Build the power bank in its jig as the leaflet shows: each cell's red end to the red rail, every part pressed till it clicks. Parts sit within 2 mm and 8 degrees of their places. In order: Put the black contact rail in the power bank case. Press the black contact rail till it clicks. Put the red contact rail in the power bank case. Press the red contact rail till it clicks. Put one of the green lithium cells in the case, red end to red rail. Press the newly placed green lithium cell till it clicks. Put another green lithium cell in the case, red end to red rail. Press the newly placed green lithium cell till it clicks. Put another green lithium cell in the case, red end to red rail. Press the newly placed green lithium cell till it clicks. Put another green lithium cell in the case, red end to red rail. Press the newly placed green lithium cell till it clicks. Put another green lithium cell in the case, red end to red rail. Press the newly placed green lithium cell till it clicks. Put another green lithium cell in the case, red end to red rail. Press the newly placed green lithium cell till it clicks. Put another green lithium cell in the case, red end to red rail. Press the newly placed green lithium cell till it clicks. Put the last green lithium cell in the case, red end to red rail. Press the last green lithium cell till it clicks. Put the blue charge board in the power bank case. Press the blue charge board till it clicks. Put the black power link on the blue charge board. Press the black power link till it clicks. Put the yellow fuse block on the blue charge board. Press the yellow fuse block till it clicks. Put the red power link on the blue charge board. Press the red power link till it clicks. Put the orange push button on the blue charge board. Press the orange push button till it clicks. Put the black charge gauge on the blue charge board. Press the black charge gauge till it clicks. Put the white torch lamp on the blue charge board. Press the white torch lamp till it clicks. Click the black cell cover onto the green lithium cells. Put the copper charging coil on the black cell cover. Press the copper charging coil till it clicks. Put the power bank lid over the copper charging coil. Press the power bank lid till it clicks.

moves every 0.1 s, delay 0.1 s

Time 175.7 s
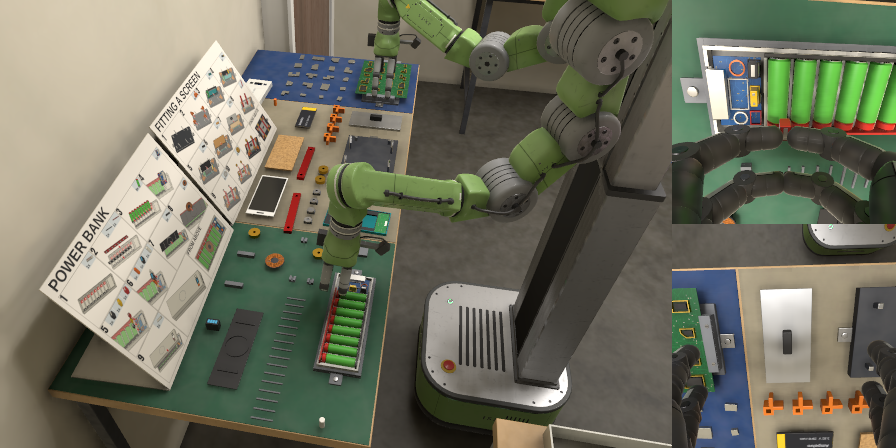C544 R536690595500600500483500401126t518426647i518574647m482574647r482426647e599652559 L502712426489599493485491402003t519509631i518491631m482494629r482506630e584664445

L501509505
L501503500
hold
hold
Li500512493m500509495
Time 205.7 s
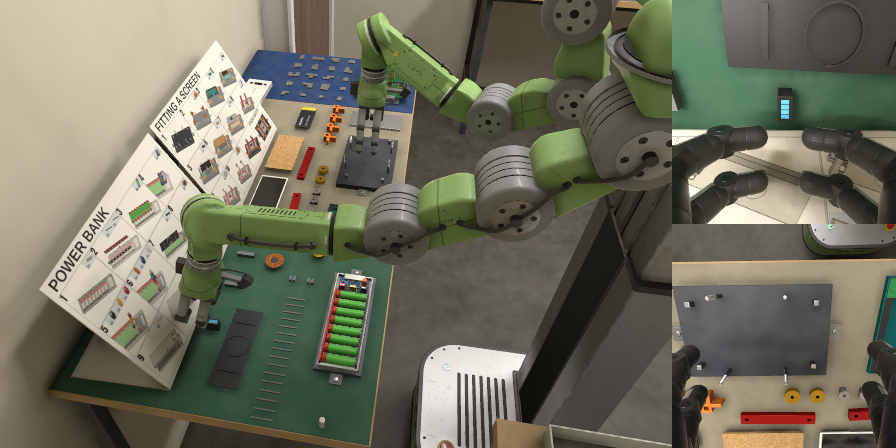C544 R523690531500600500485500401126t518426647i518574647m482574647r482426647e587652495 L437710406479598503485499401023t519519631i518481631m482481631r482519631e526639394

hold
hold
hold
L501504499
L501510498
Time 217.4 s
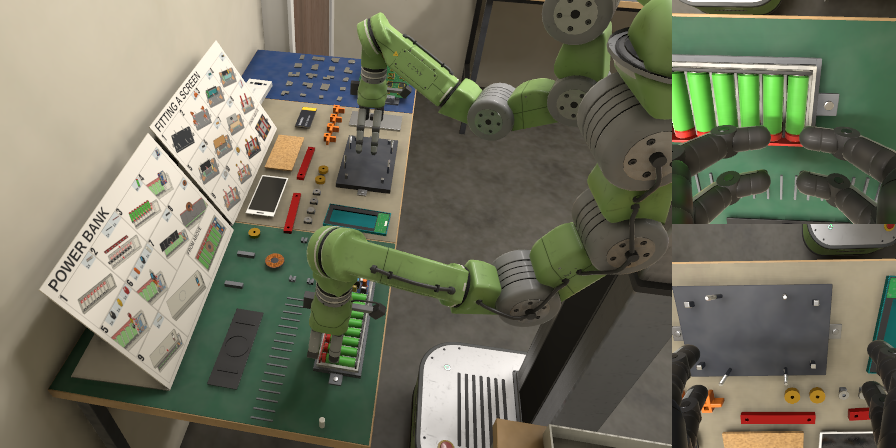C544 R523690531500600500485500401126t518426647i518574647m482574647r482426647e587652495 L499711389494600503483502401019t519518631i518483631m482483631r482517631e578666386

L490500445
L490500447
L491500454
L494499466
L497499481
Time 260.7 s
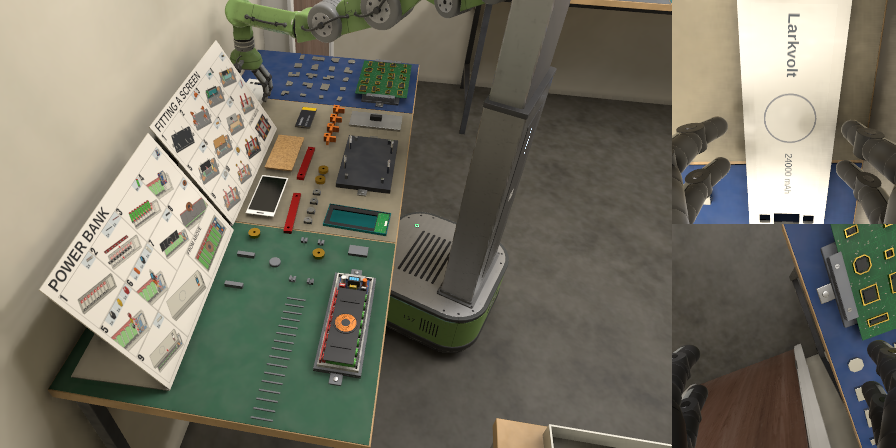C544 R544690708500600500450500414126t518426647i518574647m482574647r482426647e590652651 L434716621500600500402501521089t518552647i518448647m482447647r482553647e498639582

L501505499
hold
hold
hold
Lt500494500i500501500m500502500r500498500
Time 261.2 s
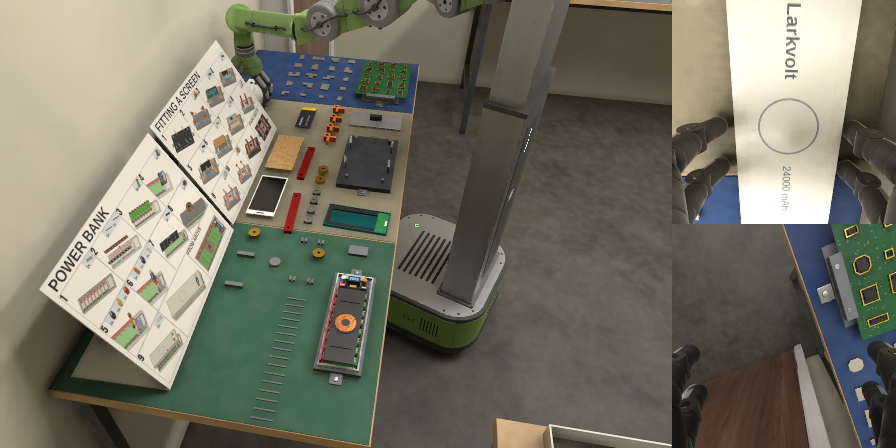C544 R544690708500600500450500414126t518426647i518574647m482574647r482426647e590652651 L433720621500600500402500520089t518552647i518448647m482447647r482553647e498639582

Lt500492500i500503500m500504500r500496500
Lt500494500
Lt500503500i500503500m500504500r500496500
Li500504500m500504500r500496500
Lm500504500r500496500
Li500504500m500504500r500496500
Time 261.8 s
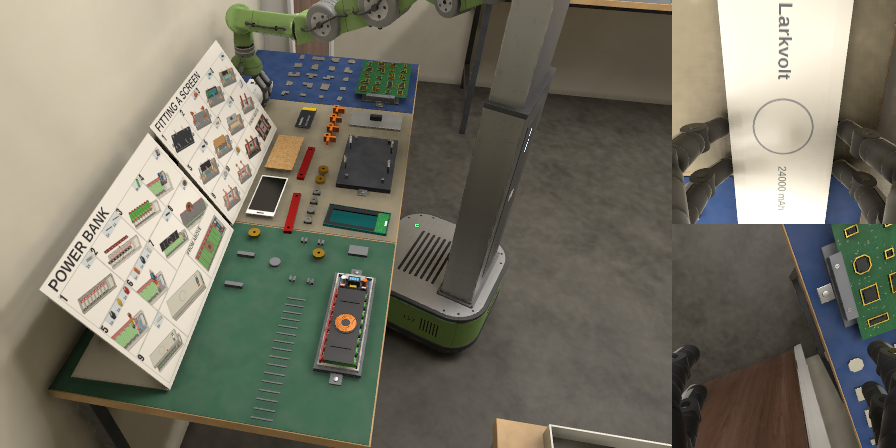C544 R544690708500600500450500414126t518426647i518574647m482574647r482426647e590652651 L433720621500600500402500520082t518548647i518451647m482451647r482549647e498639582

Li500504500m500504500r500496500
Lm500499500r500501500
Lt500495500i500504500m500505500r500495500
Lt500487500i500515499m500516499r500483499
Lt500478498i500528495m500529495r500470495
Lt500476496i500535492m500536492r500462492
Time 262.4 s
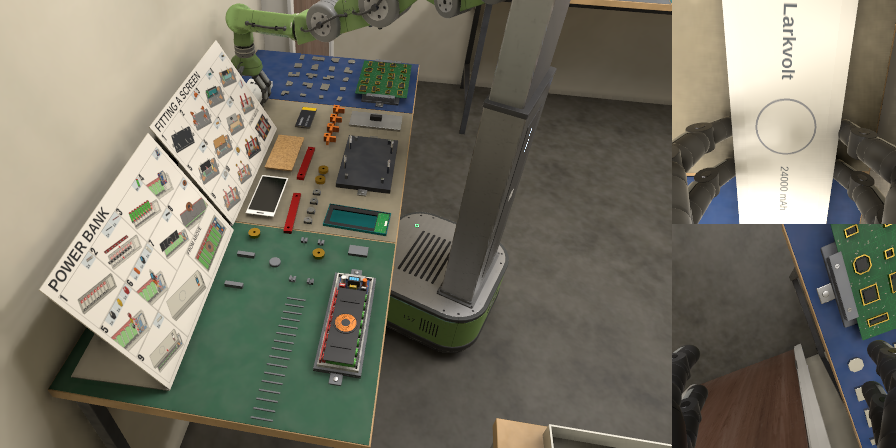C544 R544690708500600500450500414126t518426647i518574647m482574647r482426647e590652651 L433720621500600500402500520075t518546647i518456647m482456647r482546647e498639582

Lr500463492
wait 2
L501494499
L502488498
L510482497
L520478496
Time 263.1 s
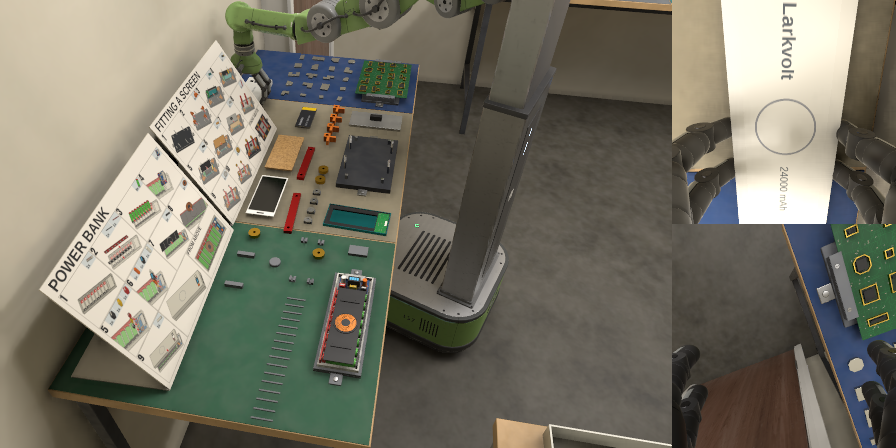C544 R544690708500600500450500414126t518426647i518574647m482574647r482426647e590652651 L433718621500600500402499520073t518545646i518456647m482456647r482545647e499640581

L533479494
L543482492
L548485491
L549487491
L549489491
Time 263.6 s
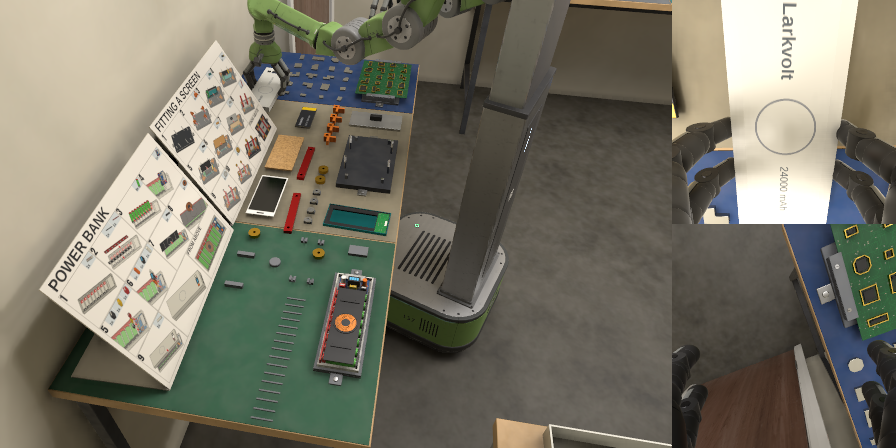C544 R544690708500600500450500414126t518426647i518574647m482574647r482426647e590652651 L451708618498600501402498520073t518545646i518456647m482456647r482545647e516652574

L548489492
L545489492
L542490492
L532492494
L522495495499501499500
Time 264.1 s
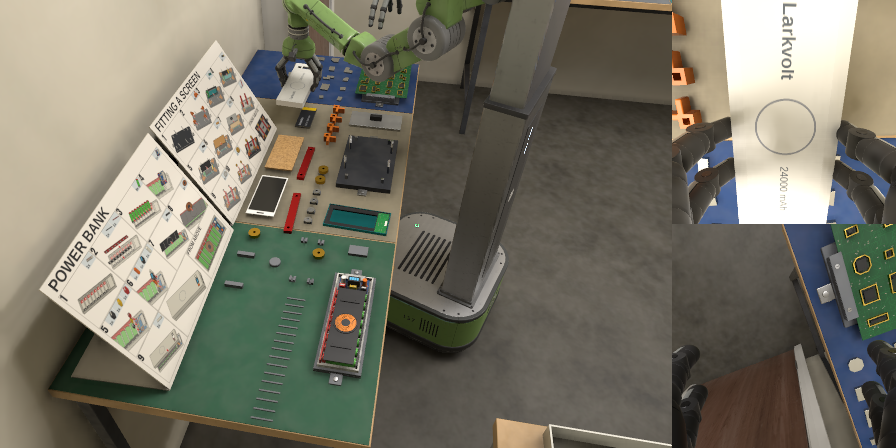C544 R544690708500600500450500414126t518426647i518574647m482574647r482426647e590652651 L474702614498600501402498520073t518545646i518456647m482456647r482545647e534658565

L512498490499505499500
L507499482500509499500
L506500471500515499500
L508500464500519499500
L507499467500517500500
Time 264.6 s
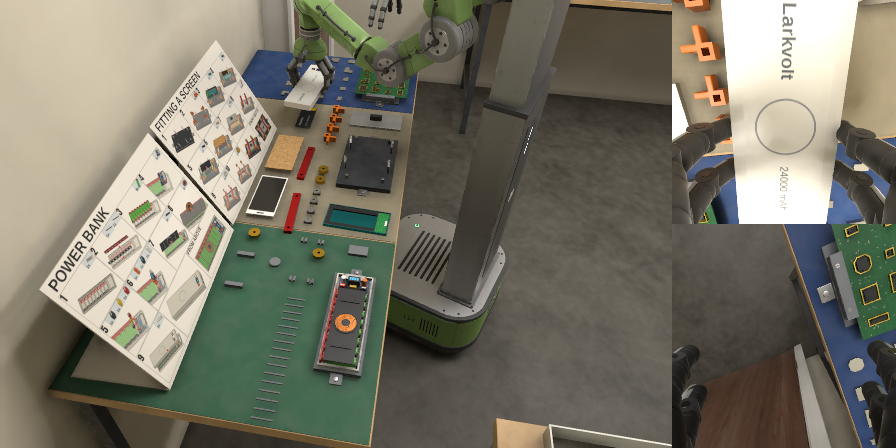C544 R544690708500600500450500414126t518426647i518574647m482574647r482426647e590652651 L483701606499600501406499533073t518545646i518456647m482456647r482545647e541658558

L505499477499512500500
L503500488499506500500
hold
hold
hold
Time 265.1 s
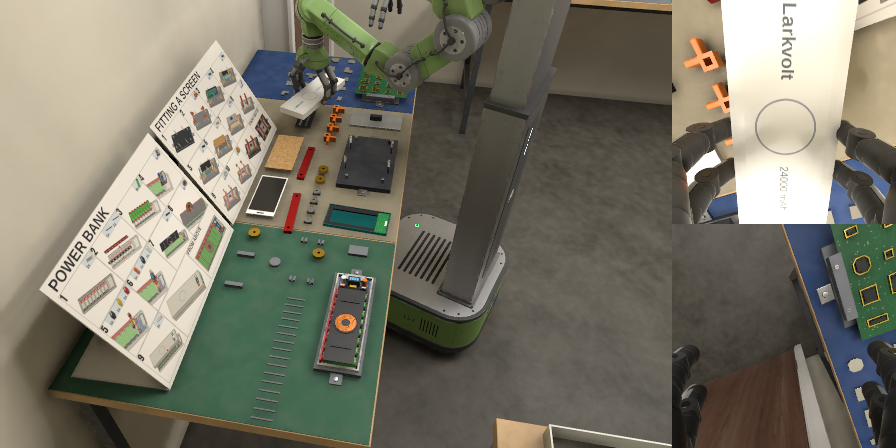C544 R544690708500600500450500414126t518426647i518574647m482574647r482426647e590652651 L485700595500600501414499550073t518545646i518456647m482456647r482545647e547657553

hold
B498504501
B494509504
B490516507
B487522509
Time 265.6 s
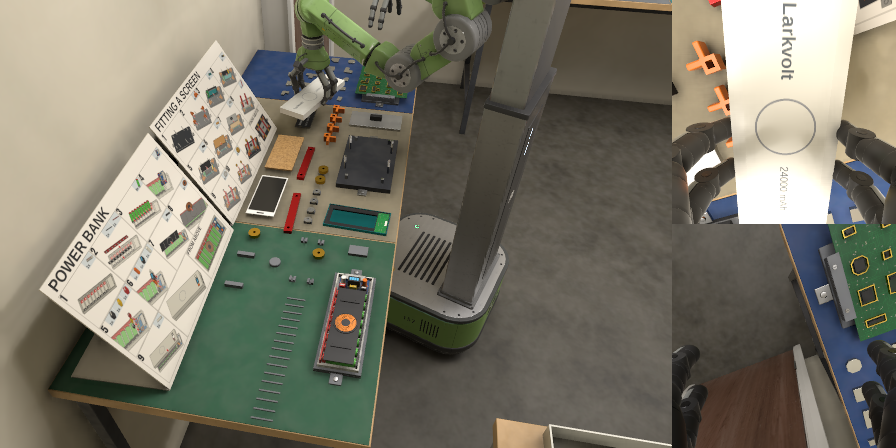C544 R543690706500600499450500413126t518426647i518574647m482574647r482426647e590652649 L485701594500600500413500550073t518545646i518456647m482456647r482545647e547657550

B483529512
B479535515
B475540517
B472544518
B470548520
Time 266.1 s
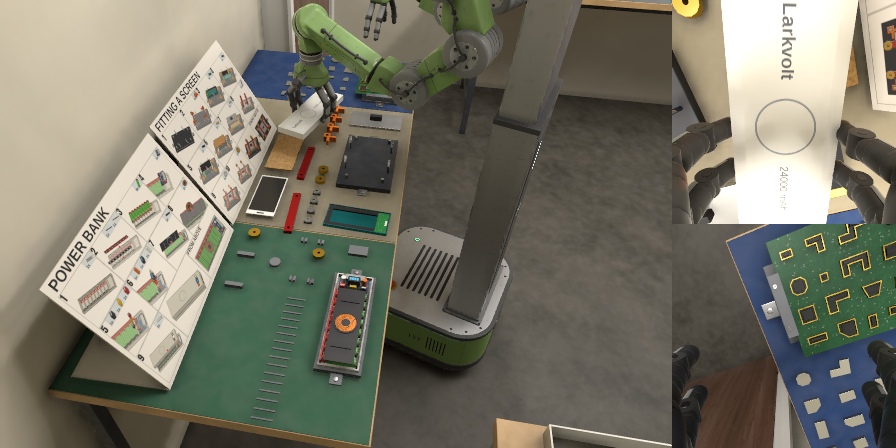C544 R538690687500600500454500411126t518426647i518574647m482574647r482426647e587652629 L485701572500600500411500546073t518545646i518456647m482456647r482545647e549657529

L501499499 B468552522
B465555523
B463558525
B463560525
B462561526
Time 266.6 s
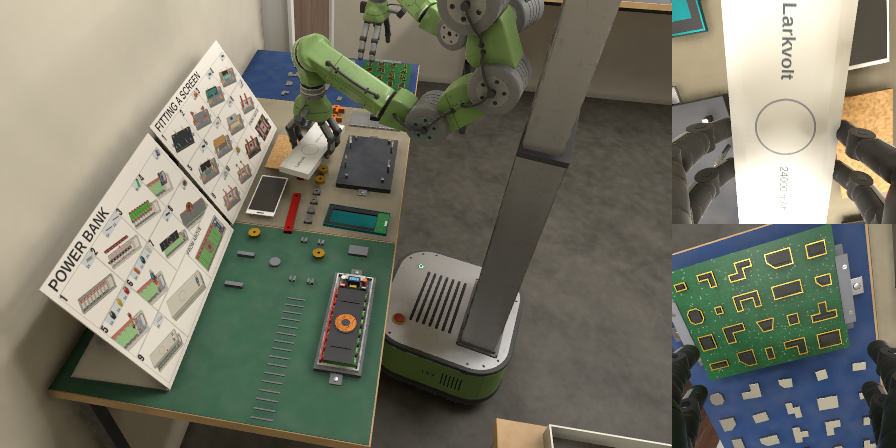C544 R531690645500600500462500408126t518426647i518574647m482574647r482426647e585652594 L488701525500600500407500538073t518545646i518456647m482456647r482545647e555657491

B462561526
B462560526
B463559525
B464557524
B465555523
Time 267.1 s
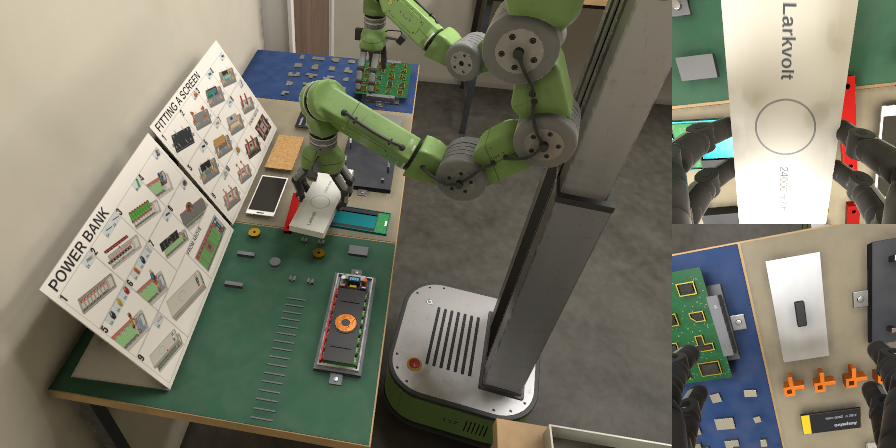C544 R527690599500600500471500404126t518426647i518574647m482574647r482426647e585652555 L496701476500600501404500529073t518545646i518456647m482456647r482545647e566657449

B467552522
B470548520
B473544518
B477538516
B480533514
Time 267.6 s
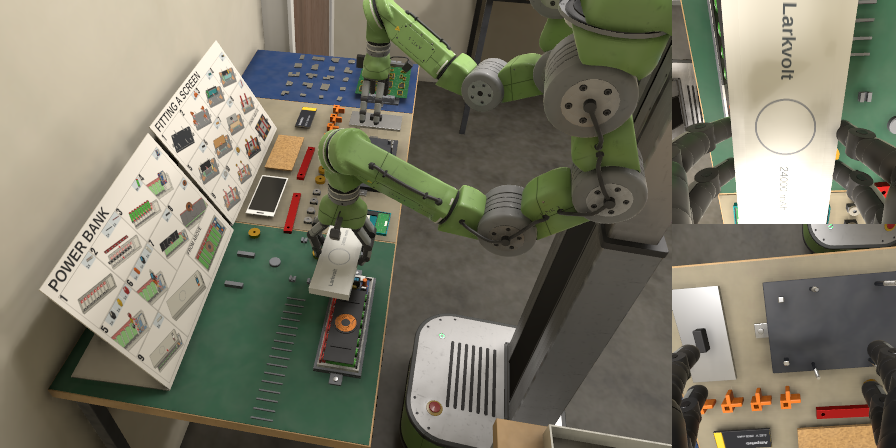C544 R527689563500600500478500402126t518426647i518574647m482574647r482426647e589652521 L506701439500600501402499522073t518545646i518456647m482456647r482545647e578657414

B483527511
B487521509
B491515506
B495508503
hold
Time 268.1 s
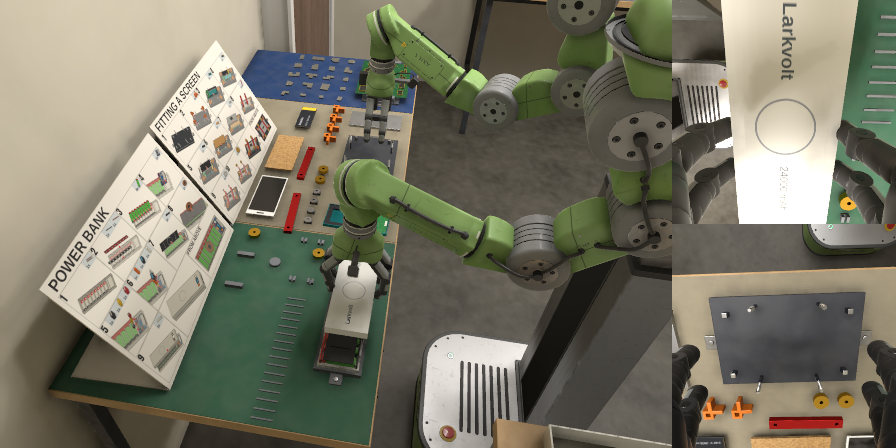C544 R529689542500600500483500402126t518426647i518574647m482574647r482426647e592652505 L512701417500600501401499517073t518545646i518456647m482456647r482545647e585657398

hold
L492503501
L482507497
L470511493
L463514492
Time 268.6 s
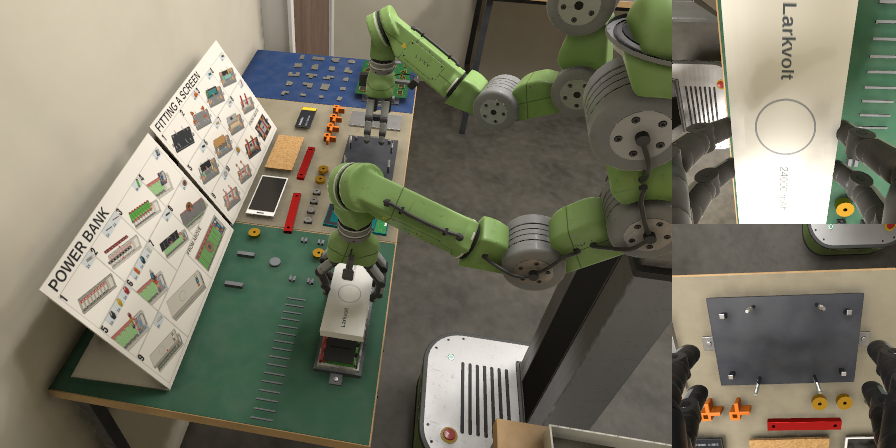C544 R529690542500600500483500401126t518426647i518574647m482574647r482426647e592652504 L510702416500600500401500517073t518545646i518456647m482456647r482545647e582658398

L468513494
L478511496
L490506498
hold
hold
